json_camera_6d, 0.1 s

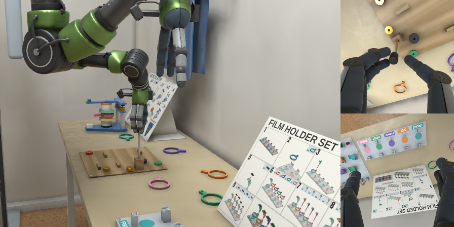R 5 -77 721, -3 97 22, -21 -22 95, 126, tips 0 -75 146, 12 74 147, -12 74 147. L -105 49 1290, -4 99 16, 23 -15 96, 24, tips 0 21 145, 12 -20 147, -12 -20 147. Base. Camera 481, 3 -98 -22
{"right": {"position": [0.005, -0.077, 0.721], "rotation": [-0.978, 0.013, -0.209, -0.207, -0.223, 0.952], "gripper": 0.126, "thumb": [0.000, -0.075, 0.146], "index": [0.012, 0.074, 0.147], "middle": [-0.012, 0.074, 0.147]}, "left": {"position": [-0.105, 0.049, 1.290], "rotation": [-0.972, -0.074, 0.223, 0.232, -0.150, 0.961], "gripper": 0.024, "thumb": [0.000, 0.021, 0.145], "index": [0.012, -0.020, 0.147], "middle": [-0.012, -0.020, 0.147]}, "base": [0.000, 0.000, 0.000]}

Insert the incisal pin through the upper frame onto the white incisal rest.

{"right": {"position": [0.005, -0.077, 0.721], "rotation": [-0.978, 0.013, -0.209, -0.207, -0.223, 0.953], "gripper": 0.126, "thumb": [0.000, -0.075, 0.146], "index": [0.012, 0.074, 0.147], "middle": [-0.012, 0.074, 0.147]}, "left": {"position": [-0.105, 0.049, 1.290], "rotation": [-0.972, -0.074, 0.224, 0.232, -0.150, 0.961], "gripper": 0.014, "thumb": [0.000, 0.016, 0.145], "index": [0.012, -0.015, 0.147], "middle": [-0.012, -0.014, 0.147]}, "base": [0.000, 0.000, 0.000]}
